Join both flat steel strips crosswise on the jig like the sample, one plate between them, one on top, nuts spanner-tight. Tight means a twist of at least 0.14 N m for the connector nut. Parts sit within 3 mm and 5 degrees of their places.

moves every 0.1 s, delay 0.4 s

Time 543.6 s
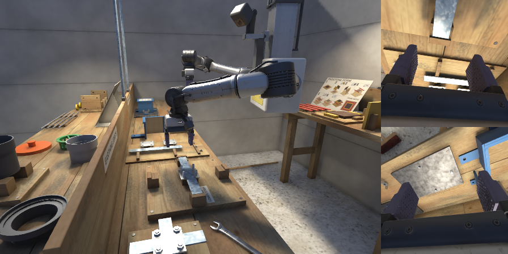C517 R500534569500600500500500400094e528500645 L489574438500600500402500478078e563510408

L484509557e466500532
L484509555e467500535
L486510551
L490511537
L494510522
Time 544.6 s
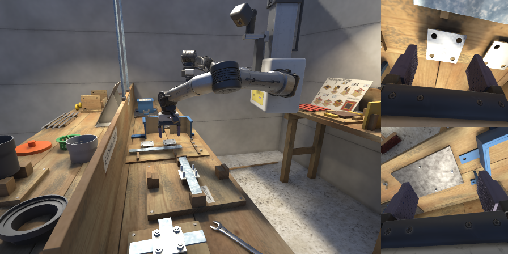C517 R500534569500600500500500400094e528500645 L475583488500600500402500478078e533511436

L499519499
L500521499
L501516500
L500509500
L500503500
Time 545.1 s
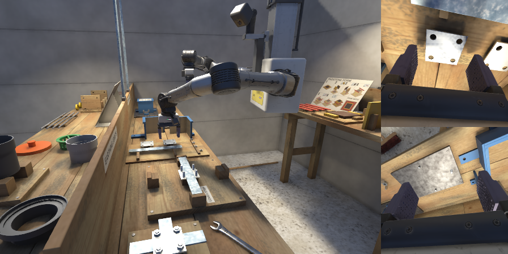C517 R499534569500600500500500400094e528500645 L475587487500600500402500478078e532513436

hold
L500500500500500500460
L500500500500500500460
L500500500500500500460
hold
hold
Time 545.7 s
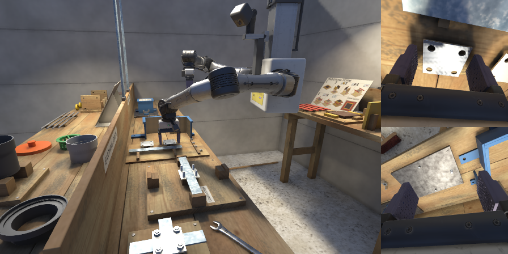C517 R500534569500600500500500400094e528500645 L475592487500600500402500478078e532516437

L500500500500500500460
L500500500500500500460
L500500500500500500490
L500500500500500500490
L500500500500500500490
hold
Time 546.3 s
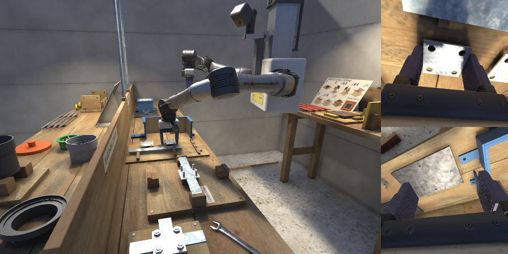C517 R500534569500600500500500400094e528500645 L475592487500600500402500478062e532516437

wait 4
L501491495e503490497
L503482488e508487490
L507479473e517490478
L512482458e525492469
L515488449e530494466
L516491447e533498466
L515494447e533500469
L515495447e533501472
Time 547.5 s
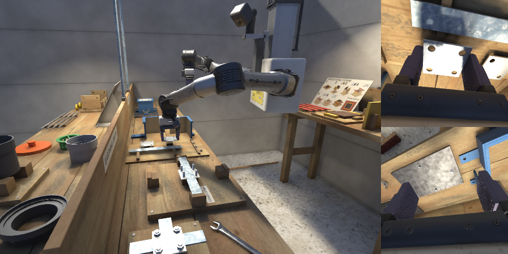C517 R499534569500600500500500400094e528500645 L478584476500600500402500478062e539511428

L515495447e532503475
L515495447e533503477
L515495446e532502480
L515495446
L515495447
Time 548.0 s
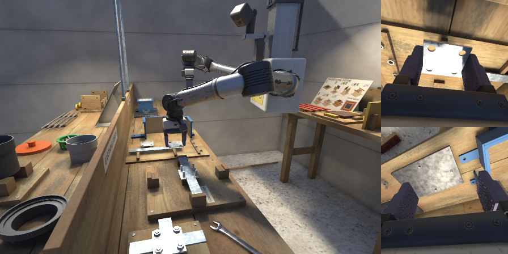C517 R500534569500600500500500400094e528500645 L487580447500600500402500478062e557511412

L514495447500499500500
L514496449
L513498454
L509502466
L506505479
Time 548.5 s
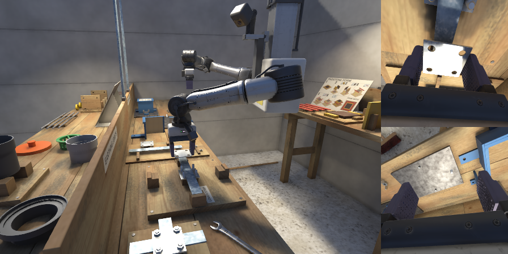C517 R500534569500600500500500400094e528500645 L496578417500600500402500478062e574514402

L502503491
hold
hold
L500500501
hold
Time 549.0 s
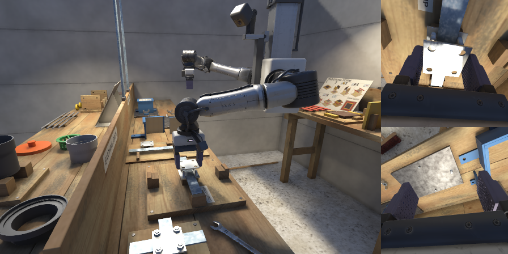C517 R500534569500600500500500400094e528500645 L500579401500600500403500478062e580516400

L500502500
L500505500
L500506500
L500505500e499496501
L500505500e498496501
L500504500e499501500
L500505500
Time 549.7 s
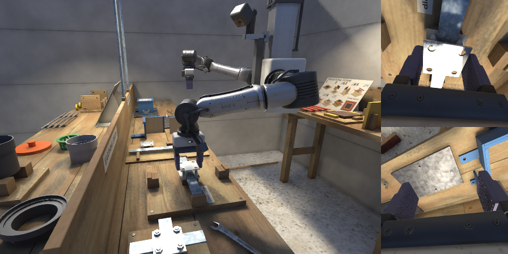C517 R500534569500600500500500400094e528500645 L500580401500600500403500478062e580517400

L500506500
L499505500
L500505500
L500504500499500500512
L500502500
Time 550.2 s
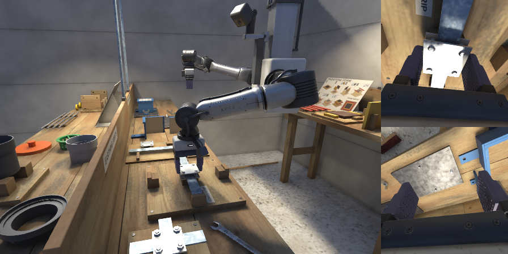C517 R500534569500600500500500400094e528500645 L500583401500600500403500478062e579517400

hold
hold
hold
hold
hold
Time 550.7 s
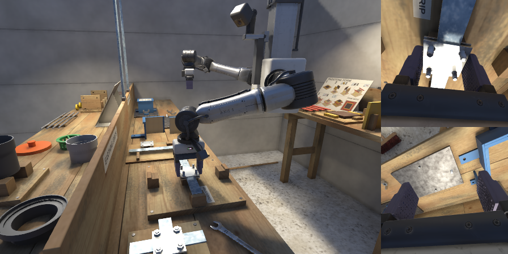C517 R500534569500600500500500400094e528500645 L500585401500600499403500478069e579517400

hold
L499489501500499500500
L497477505500496500472
L489471517500488500500
L481473531500479500500
L473482542501472500500e472486513
L470494547501468500500e466488517
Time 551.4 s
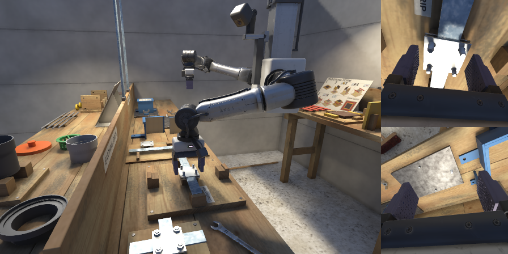C517 R500534569500600500500500400094e528500645 L500580402500600499403500475074e579516400

L469501549500466500500e462490521
L470505549500466500500
L470506548500467500500
L470506548500466500500
L469505549500466501500e462497532
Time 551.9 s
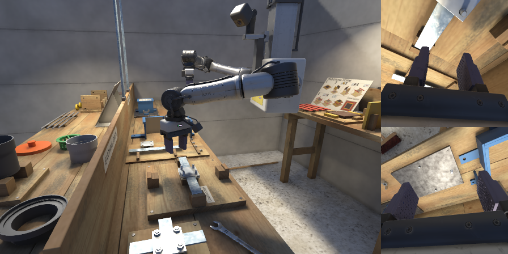C517 R500534569500600500500500400094e528500645 L485573424500600500429500429046e564510408

L469506549500467501500e464497535
L471507546500468500500e466499537
L474508542500470500500
L481508531500478500500
L489508519501487501500
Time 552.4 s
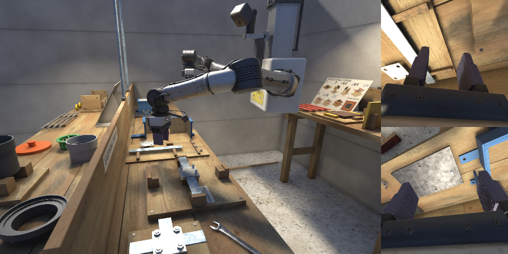C517 R499534569500600500500500400094e528500645 L468576451500600499485499401046e543508424

L495505508501494501500
hold
hold
hold
L508503502
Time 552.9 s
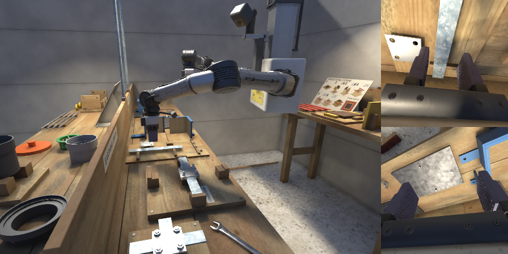C517 R500534569500600500500500400094e528500645 L459580465500600500521500402046e532511437

L518508503
L528513505500499500500
L533516507e512497484
L528517506
L518516504
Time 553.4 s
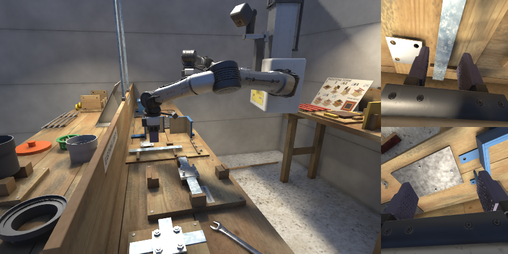C517 R499534569500600500500500400094e528500645 L463582466500600500520500402046e534511434

L508515502
L502512500
L500508500
L500502500
hold
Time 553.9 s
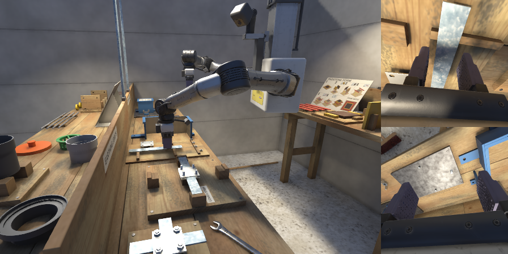C517 R500534569500600500500500400094e528500645 L475590469499600500521500402046e538511429

L500499500500500500460
L500500500500500500460
L500500500500500500460
L500500500500500500460
L500500500500500500466
hold
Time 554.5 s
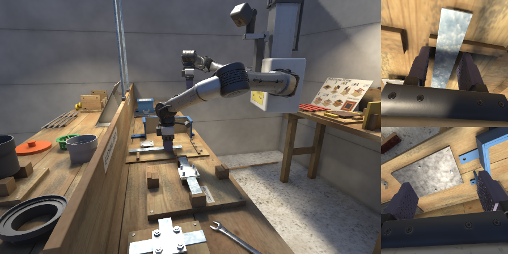C517 R500534569500600500500500400094e528500645 L475592469500600500521500402046e538512429

hold
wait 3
L502491496
L506482490
L513478476
L520479462
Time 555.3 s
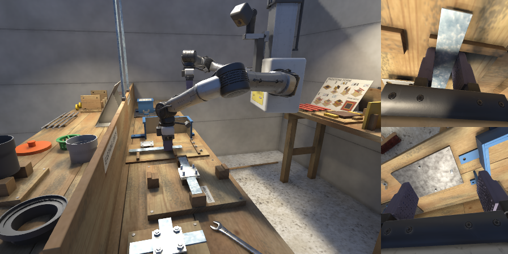C517 R500534569500600500500500400094e528500645 L475592469500600500521500402030e538512429

L526483455
L527488453
L527491453499499500500
L527491453
L527491452
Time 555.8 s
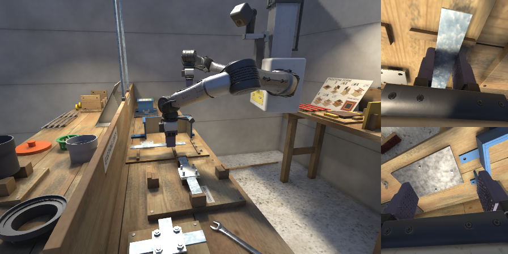C517 R499534569500600500500500400094e528500645 L482583456499600500521500402030e551509416

L527492452
L528492453
L527493453
L526496455
L523500459
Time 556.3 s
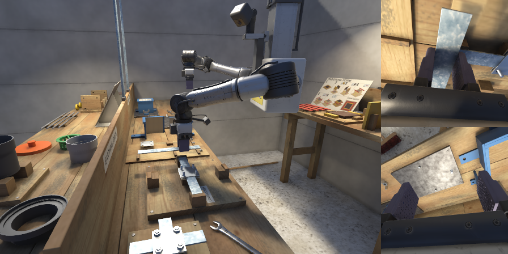C517 R500534569500600500500500400094e528500645 L498578430500600500522500402030e575513402

L516506471
L508510485
L502507494
hold
hold
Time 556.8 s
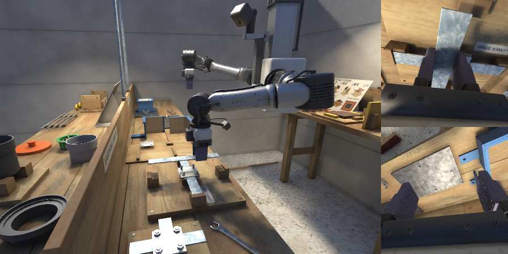C517 R500534569500600500500500400094e528500645 L512576406500600500522500403030e593518396

hold
L500505501
L500511501500499501500
L500513500
L500512500500500500516
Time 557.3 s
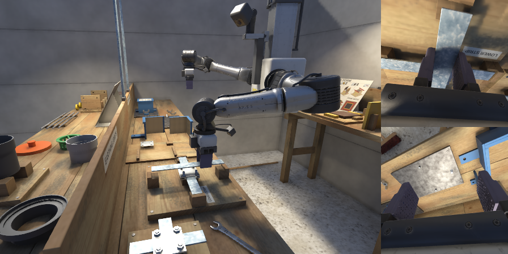C517 R500534569500600500500500400094e528500645 L513579404500600500522500403030e593519396

L500507500
hold
hold
hold
hold
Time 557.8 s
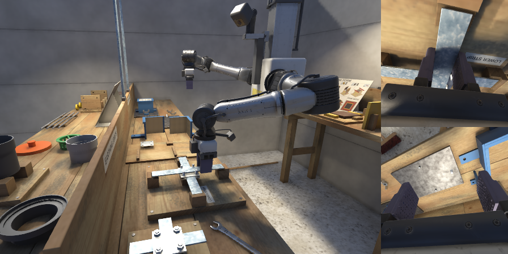C517 R500534569500600500500500400094e528500645 L513585404500600500523500403030e592520396

hold
hold
L498489502
L495479506500500500532
L484478518
L473481532
